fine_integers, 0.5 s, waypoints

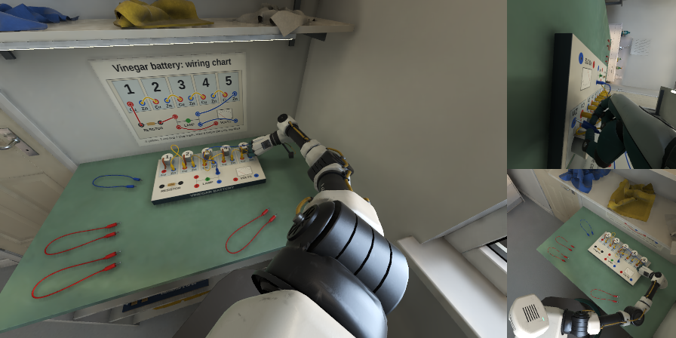R 483 -581 923, 78 -7 -62, 9 100 0, 1, tips 18 34 107, 19 56 108, 7 45 63, -10 43 56, -22 42 51. Base. Head -50 45. Camera 52 -69 1483, 44 -54 -72, -77 -64 1
48334,-58089,92327,970,22323,-493,128,1850,3420,10690,1914,5606,10829,655,4490,6259,-974,4279,5568,-2169,4164,5079,0,0,0,-8813,7848

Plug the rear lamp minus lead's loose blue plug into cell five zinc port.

48214,-57998,92179,971,22329,-493,35,1925,4059,10460,2050,4810,10321,655,4492,6288,-999,4274,5567,-2132,4165,5081,-4,-8,-1,-8805,7848
